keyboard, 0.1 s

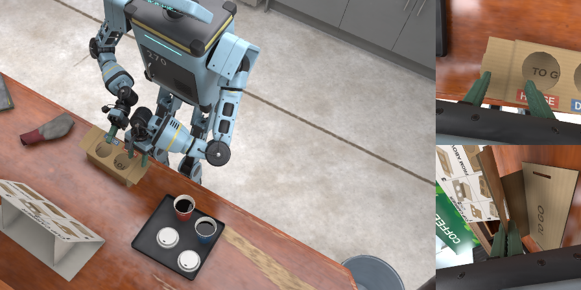R -304 1592 1160, -28 32 -91, 19 94 27, 2. L -179 1572 1059, -9 97 -22, -80 6 60, 58. Base. Camera 1676, 7 80 59, 100 -9 0

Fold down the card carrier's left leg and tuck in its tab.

R> x2 L> a2 f3 s5 i1 l2
